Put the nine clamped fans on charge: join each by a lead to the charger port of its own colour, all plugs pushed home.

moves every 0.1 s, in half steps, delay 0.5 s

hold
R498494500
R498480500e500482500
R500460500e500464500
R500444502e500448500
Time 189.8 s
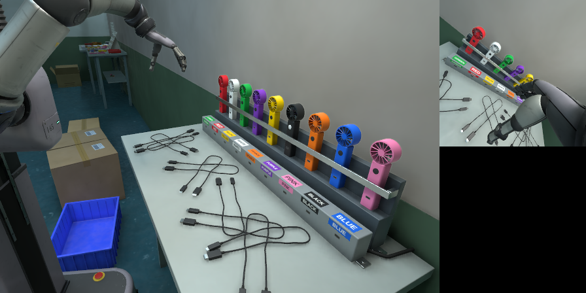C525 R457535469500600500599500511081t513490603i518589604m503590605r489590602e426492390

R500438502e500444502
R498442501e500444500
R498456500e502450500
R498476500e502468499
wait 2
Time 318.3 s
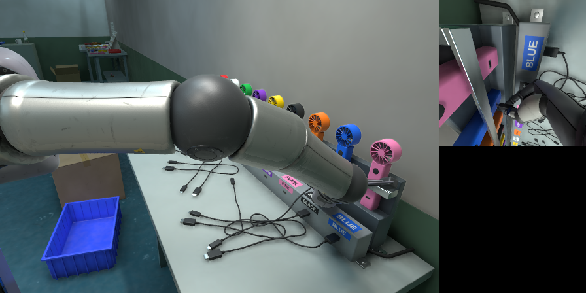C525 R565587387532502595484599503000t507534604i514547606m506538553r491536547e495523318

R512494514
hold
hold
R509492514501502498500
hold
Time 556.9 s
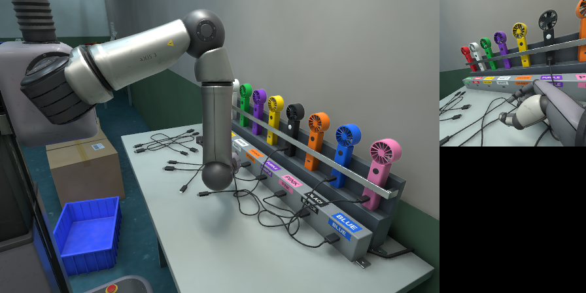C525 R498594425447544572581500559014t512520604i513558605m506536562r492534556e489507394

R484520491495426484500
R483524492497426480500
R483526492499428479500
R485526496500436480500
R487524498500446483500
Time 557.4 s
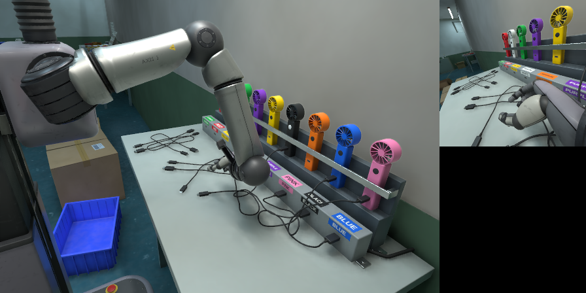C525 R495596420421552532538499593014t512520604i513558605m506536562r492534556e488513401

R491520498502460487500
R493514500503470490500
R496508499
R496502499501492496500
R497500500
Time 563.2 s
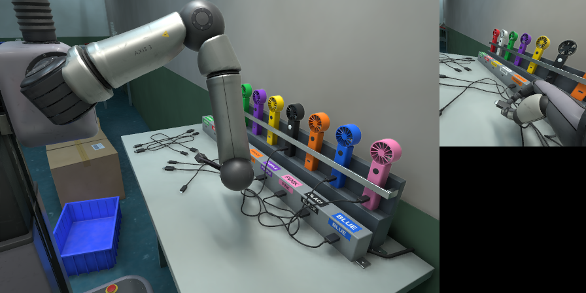C525 R507597409474580554565474571002t513530604i513552606m505536557r492535550e489500387

R549478492500576500500
R550478490500574503500e476474525
R552478491504576505500e474474531
R554476491507574508500e472476534
R555478494511574508500e474478531
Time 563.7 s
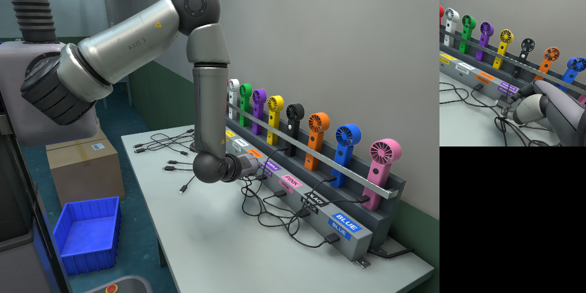C525 R517593407511581558590468528002t513530604i513552606m505536557r492535550e486494384

R556478495516574509500t501505499
R557482498520572510500i500494498
R559482502524572508500t501506499i500493498
R558488509530568507500t501507498i501492498m500501499r500500499
R558492516533566503500t500508498m500501498
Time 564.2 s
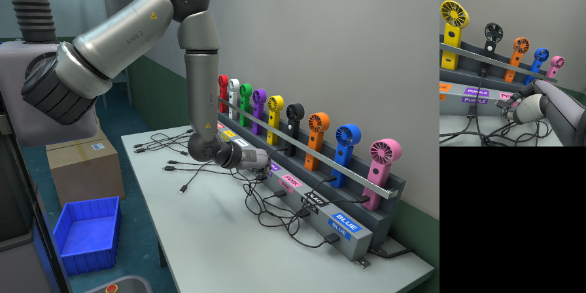C525 R530589404537581546593471477002t514530604i513552606m505536557r492535550e481488390

R551496519533558500500t500509497i501491497r500501498
R544500518531548496500m500500498
R532500514524536495500t500508497
R522500511519526494500r500500499
R512498507t499506498i501494498
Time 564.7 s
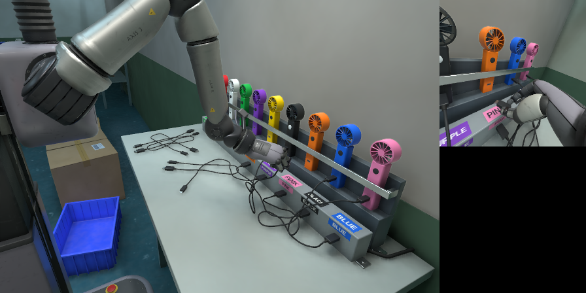C525 R543585404553577536570485430002t515530605i513551606m505537557r492535550e478488396

Rt499505499i501496499m500500501r500499501
Rm500500502
Rr500499502
hold
hold
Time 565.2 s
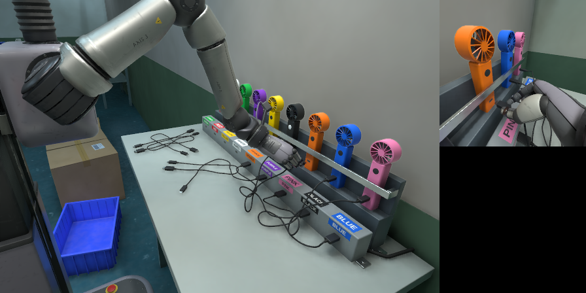C525 R551585408565569533546499411002t515530605i513551605m505537554r492536548e480492398

R499498504498504499500
R500498507498506499500
R501498508
R504498505498502499500
R503498502
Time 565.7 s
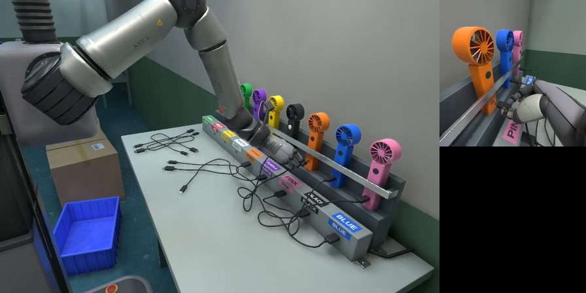C525 R552585408566568533544500410002t514530605i513551606m505537556r492535550e480492398

R503498502
hold
R502498504
hold
hold
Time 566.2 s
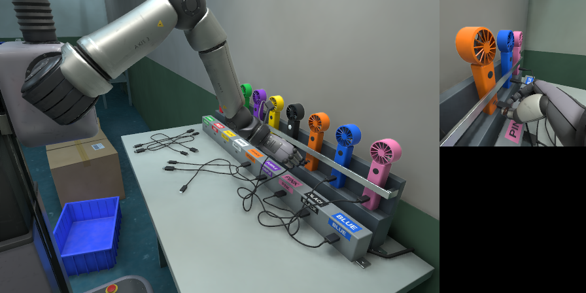C525 R553585409567568530542499409002t514530605i513551606m505537556r492535550e480493399

hold
R500500500506502495500
R499502502510504493500t501506498i500494498m500500501
R498504503504508488500t502507498i501493498
R498502506494510488500t502506498i501494498m500500499
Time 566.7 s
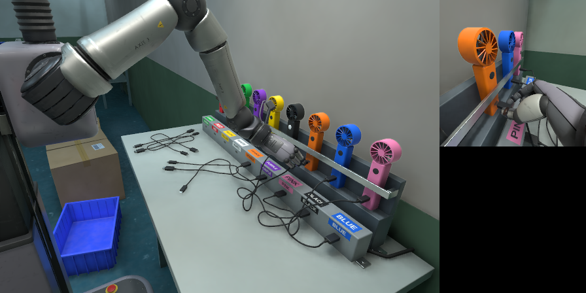C525 R553585409567568530542499409002t513530605i513551606m505537556r492535550e480494400

R500498507490506497500t501505499m500500499
R502492504493500510500i500495499m500499500
R504492501500492520500m500500501
R505492496504488521500t501506498i501494498
R504496498502490511500t501507498i501492498m500500499
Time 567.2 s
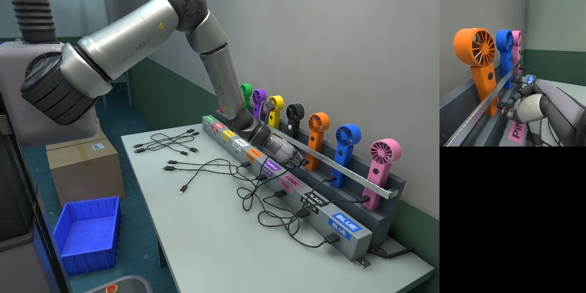C525 R553585409571564530539500408002t514530605i513551605m505537557r492535550e481495401

R502498501497494498500r500501499
R500500503496498492500t501509497i501491497m500500498
R500502503499502492500t502509497r500501498
Rm500501498
hold
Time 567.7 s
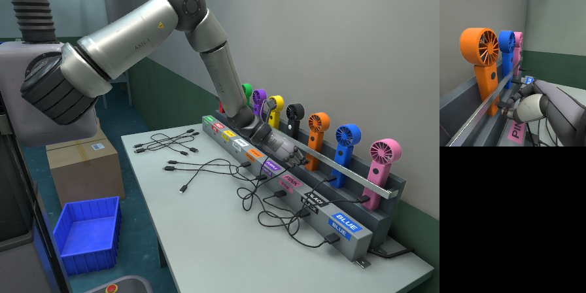C525 R553585409565570530542501409002t514530605i513551605m505537557r492535550e480493398

hold
R500500503500500497500
R499502504499500494500t502510497r500500499
R499502504499498492500i502491497m500500499
R500502503
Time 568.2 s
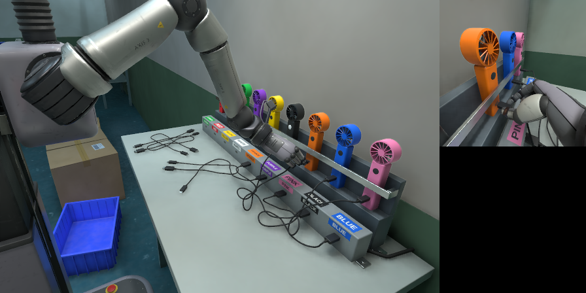C525 R554585409567568530542498409002t514530605i513551605m506537554r492536548e480494399

R502502501502498497500
R503500502504500501500
R503500502505502504500
R502498504503504502500
hold
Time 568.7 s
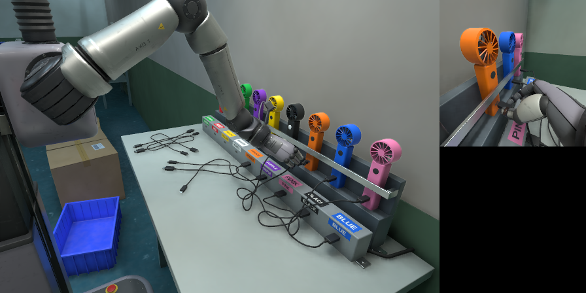C525 R553585409569566530542496409002t514530605i513551605m506538553r492536547e481495400

hold
hold
R503498502t501512496i501489496
Rt502515495i502485495
R505498504t502516494i502485494
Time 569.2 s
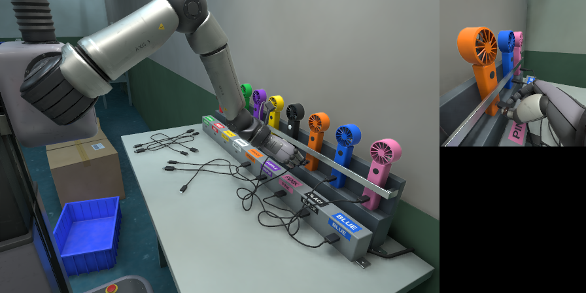C525 R553585409569566530541499409002t514530605i514551605m506538553r492536547e481495400

R505498504502502501500r500501500
hold
R505500504
R506500505
hold
hold
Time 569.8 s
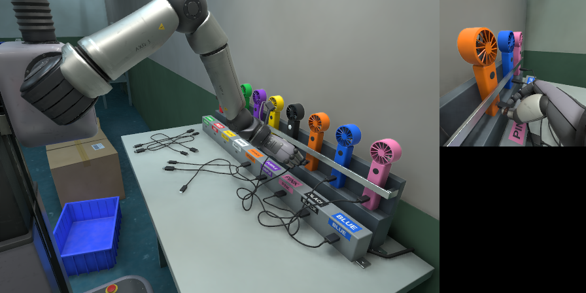C525 R554585409569566530541499409001t514530604i513550605m506538553r492536547e481495400

R505498504
hold
hold
Rt504522491i504478491
R506500505t504524489i505476489
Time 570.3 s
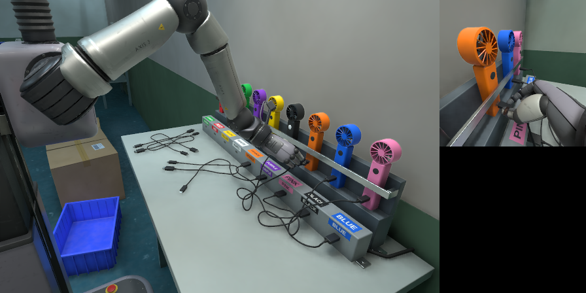C525 R554585409569566530540500408001t514531604i513551605m506538553r492537547e481495399

hold
R508500506
R508498506t504524489
R510498507
hold
R510500507
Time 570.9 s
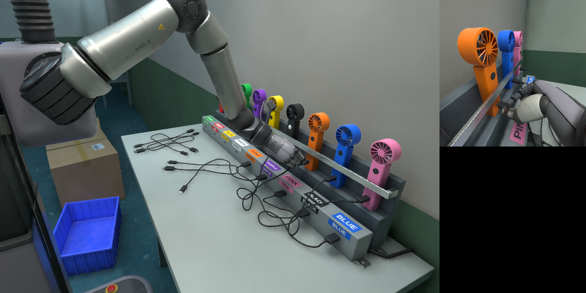C525 R554585409569566530540500408001t514531604i513550605m506538553r492537547e481495399

hold
hold
hold
R506500505
hold
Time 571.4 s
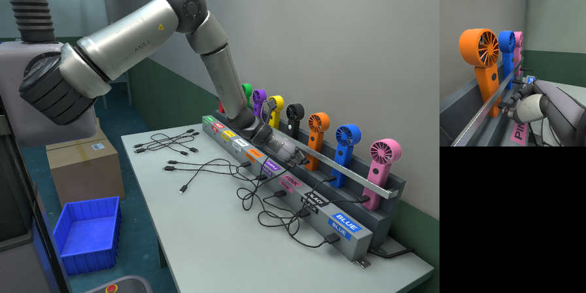C525 R554585410569566530540500408000t513531604i513550605m506538553r492537547e481495399

hold
R508500506
hold
R506500505
R503498502t504518492i504481492
R500498500t501506498i501493498
R497498498t500499500i500501500
R497498498t500498500i500502500
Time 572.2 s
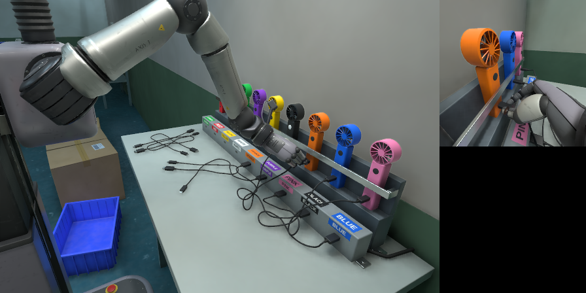C525 R555585410569566530540500408000t513531604i513550605m506538553r492537547e481495400

R497498498t500497500i500503500
R494496498t500496500i500504500
R491492496t500491500i500507500m500499504r500498503
R482482494t500493500i500504500m500500505r500497505
R467472487t500496500m500500505r500498506e478468499
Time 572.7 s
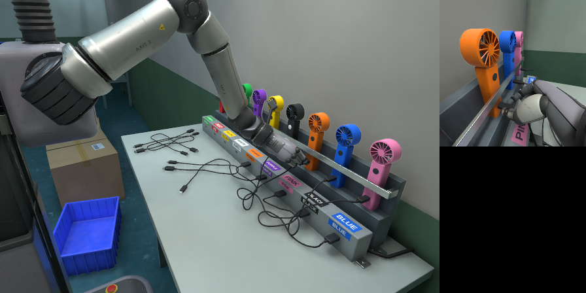C525 R555585410569566530540500408004t513529604i513552605m506538553r492537547e481495399

R435470470t500496500i500503500m500500505r500499505
R405470456m500500504r500500504
R399476451m500499504
R415482460
R445490476
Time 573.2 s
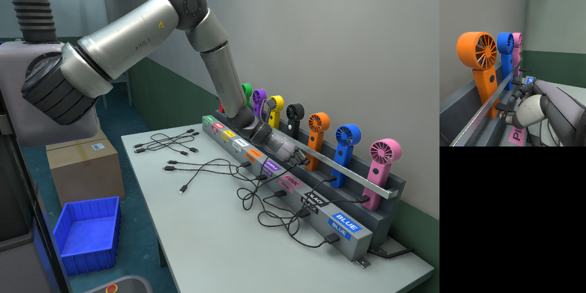C525 R552583408569566530540500408014t513521604i513558605m506537557r492534551e480492399

hold
hold
hold
hold
B500503500
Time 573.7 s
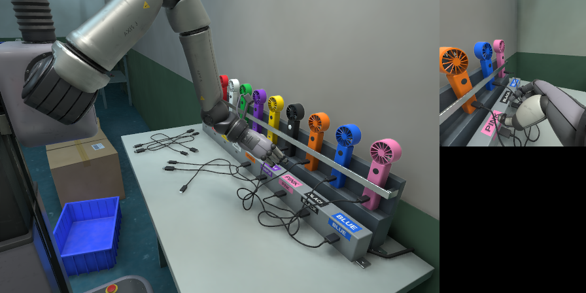C525 R535578400569566530540500408018t513518604i513561605m506536562r492534555e473482396

B498513500
B497527500
B495541500
B494552500
B492559500
B492563500
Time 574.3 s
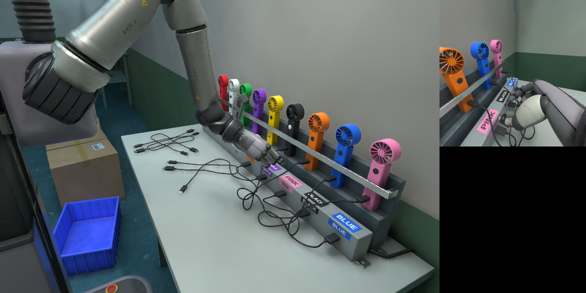C525 R534578400569566530540500408018t513518604i513561605m506536562r492534555e472482397

B492562500
B493559500
B494552500
B495542500
B496528500
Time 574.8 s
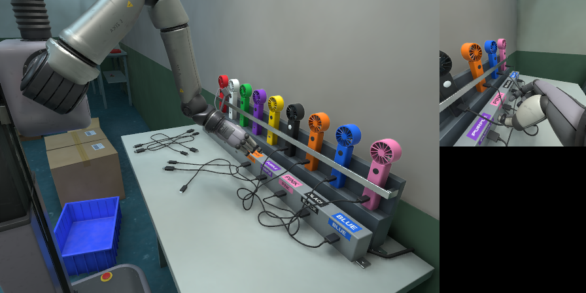C525 R519578420569566530540500408018t513518604i513561605m506536562r492534555e455482419

B498514500
hold
hold
hold
hold
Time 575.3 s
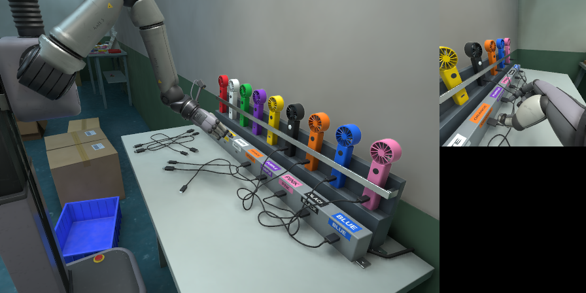C525 R503578443569566530540500408018t513518604i513561605m506536562r492534555e441482439

hold
R487502520500494500500
R477510543500488500500
R460518575499478502500
R448524599499472502500
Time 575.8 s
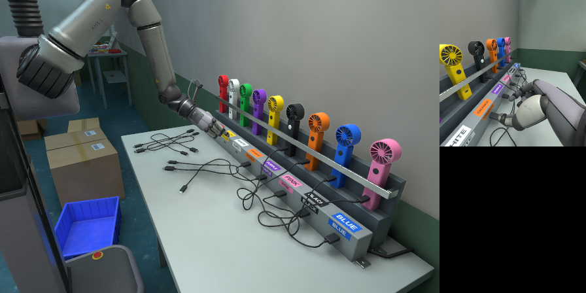C525 R502578443569566530540500408018t513518604i513561605m506536562r492534555e440482439

R439528614499468502500
R438530619499468502500
R438530621499472502500
R437530623499478502500e495536546
R435530622499484502500e500542543
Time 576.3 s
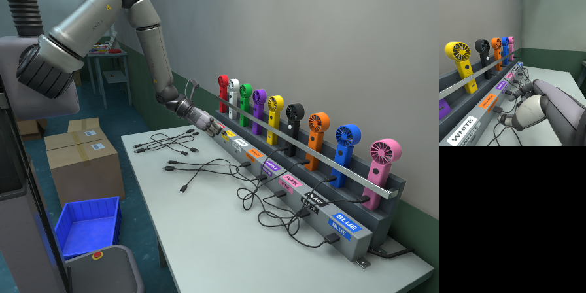C525 R498580452566566535547500412018t513518604i513561605m506536562r492534555e439483444

R435530622500486500500e512550534
R435530622500488500500e517558533
R435530622500488500500e519566532
R437530623500488500500e519574532
R437534620502488501500e521588528
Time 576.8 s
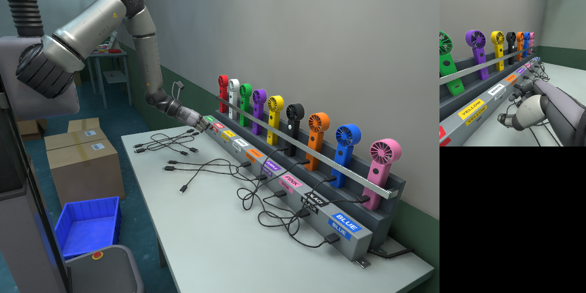C525 R485587477557567547564499423018t513518604i513561605m506536562r492534555e437490455

R438540619502490501500e521604528
R441550611500490500500e517620528
R450556595500492500500e505618526
R460558575500494500500e500614520
R472550554
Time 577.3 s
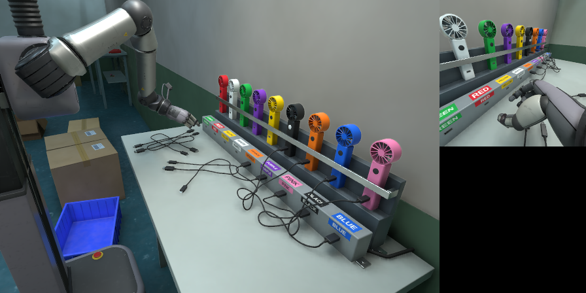C525 R472593503553568551570499429018t513518604i513561605m506536562r492534555e440504462

R481538536500496500500e495570506
R487524520e498542499
Re504524495
hold
hold
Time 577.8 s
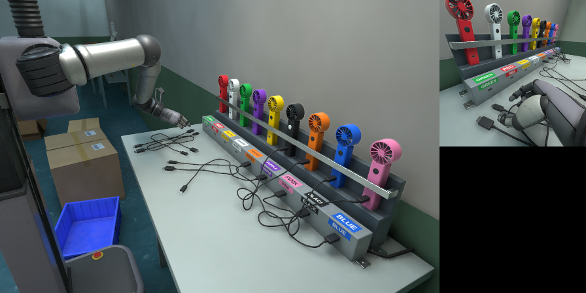C525 R461604524549568554574499433018t513518604i513561605m506536562r492534555e442528467

hold
hold
hold
hold
R500498497
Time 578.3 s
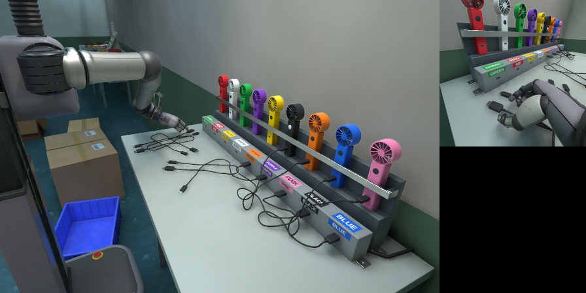C525 R459609528548569554575500434018t513518604i513561605m506536562r492534555e441533467

hold
hold
R501500498
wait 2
R510500507501502498500
R521500516
R526504522503504500500
R524510521
R516518515
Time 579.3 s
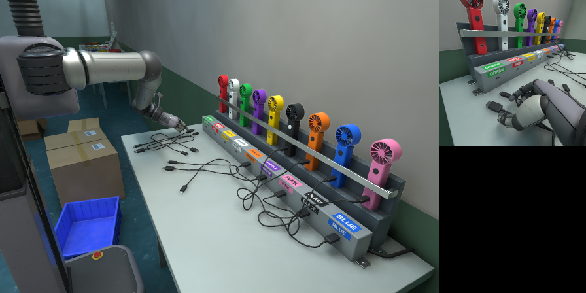C525 R459609527548568555575500434018t513518604i513561605m506536562r492534555e442533467

R508522509t500502500i500497500e496526499
R502522501t500506499i500496499e498528499
R500518500t500504500i500497500
R498512499t500504500i500496500
R498508499t500503500
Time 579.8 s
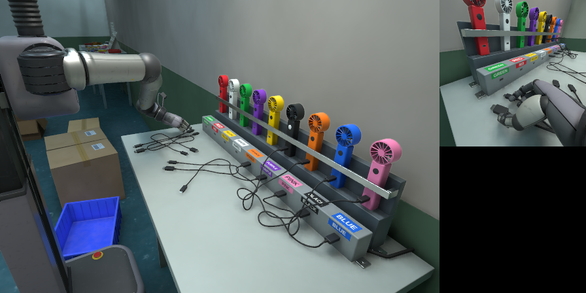C525 R463610531550568554574500432018t513518605i513561605m506536562r492534555e440536468

R498506499t499503500i499496500
Rt499504500i500495500
R497506500499500502500t499504500
Rt499504500i500494500
R496502502t499504500i500493500
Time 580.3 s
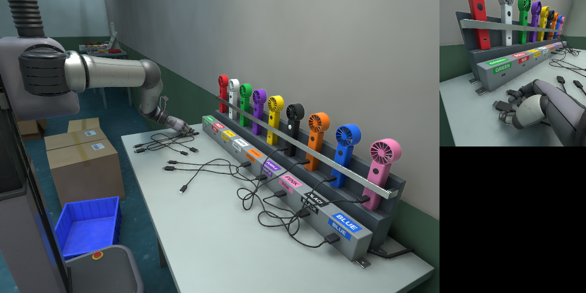C525 R464613531550567555574500432012t513522604i513557605m506536562r492534555e440540468

R498500503t499500500i500496499
R498496503t500506498i501491497m500500499r500500499
R499490502t501513495i502485494m500500498r500500497
R500482500t501518493i502482493m500500497
R498476499t501513496i502489496
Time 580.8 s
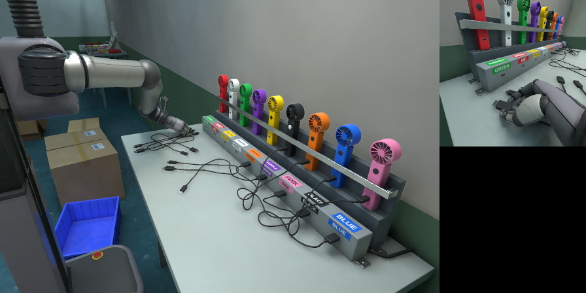C525 R464613531550567554573500432007t514526605i513555606m506536562r492534555e440540468

R498480499t500508498i501493498m500500497r500500498
Rr500500498
Rm500500497r500500498
Rt501508498r500500498
hold
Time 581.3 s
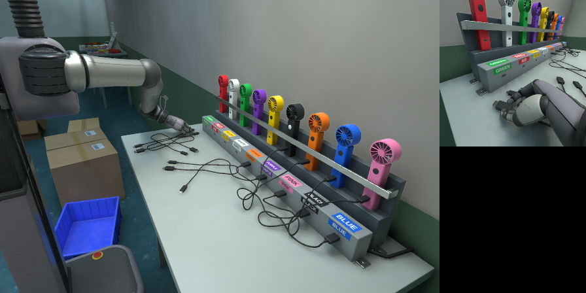C525 R464612531550568554574500432005t513527604i513552605m506536560r492534553e441538467

Rm500500498r500501498
R502490491500502500500
R509476474500504500500
R521460446500508500500m500501499r500501499
R532448414500512500500
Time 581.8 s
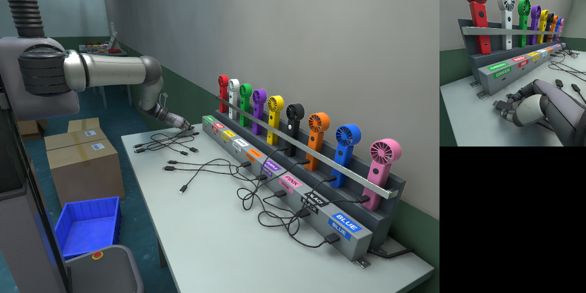C525 R464610531550568554574500432006t513526604i513552605m506536556r492534550e441537467

R543452387500514500500
R548466373500516500500t500509497m500501499
R553482367500518500500t501511497i502490497
R554492365498518499500t501513496i502488496r500501499
R553496364498518499500t501511497i502490497
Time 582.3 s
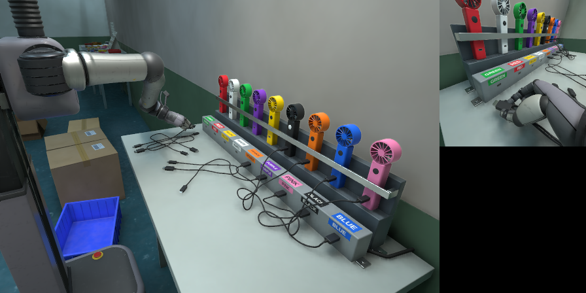C525 R467605524552568552571500430006t513526604i513552605m506537554r492536548e446531463

R553498364498518499500t500508498i501492498
R553498364500520500500
R553500364500520500500
R555502368500518500500e522486399
R563506374500518500500
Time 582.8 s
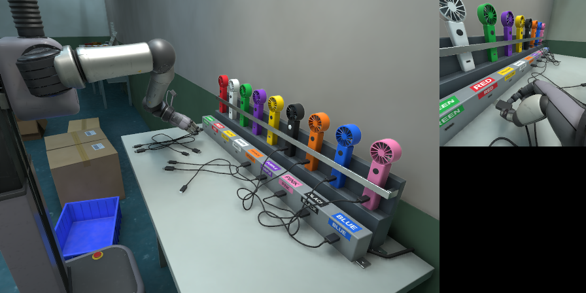C525 R478600496557568546562500422006t513527604i513552605m506538553r492536547e457522445

R570512400499516502500
R577522441498516499500
R573526483498512499500
R558526506498510499500
R538516516
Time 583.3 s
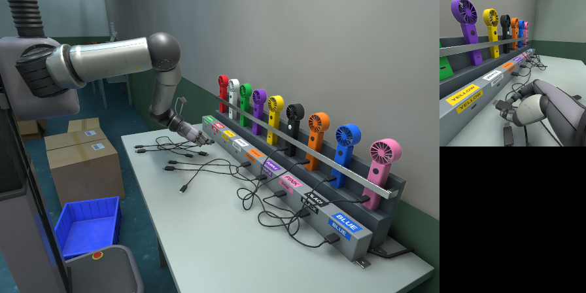C525 R491601468563568538551500414006t513526604i513553606m506538553r492537547e463518425

hold
hold
R499498502
hold
hold
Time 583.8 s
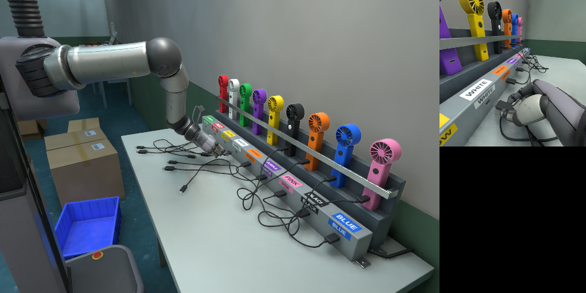C525 R505606461566568532544500410006t513526604i513553606m506538553r492537547e464521422

hold
hold
R496498502
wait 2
R499498502
R503498502498500499500
R506498502
R508498503
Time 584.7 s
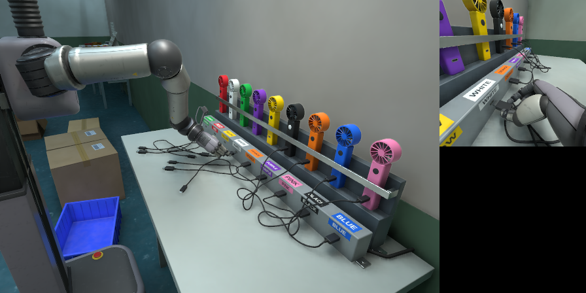C525 R506606462566568532543500410006t513526604i513553606m506538553r492537547e464522422

R505498504
R501498506
R498500506
R497500508
R497500508
hold
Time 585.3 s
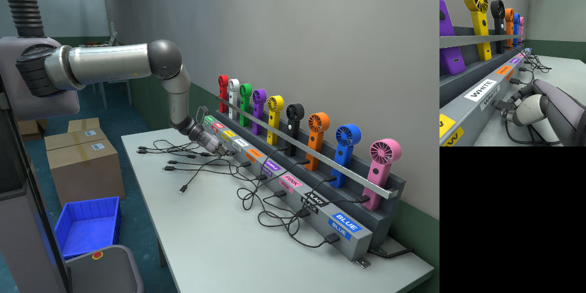C525 R507606462567568531543499410006t513526604i513553606m506538553r492537547e464522423

R497498508
hold
R496500505
hold
hold
